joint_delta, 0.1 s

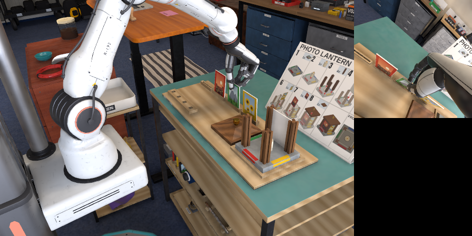R joints -10 30 92 -20 38 10, 718 120 120, -18 0 -98, 98 -4 -18, 0, tips 21 49 177, 30 67 170, 5 66 169, -14 61 79, -31 60 72. Torso joints 529. Base. Camera -48 -730 688, 41 74 -54, 85 -53 -7

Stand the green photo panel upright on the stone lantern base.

R500490498500514492500t501518495i498490495m502492495r500500500l501500500 B500500500
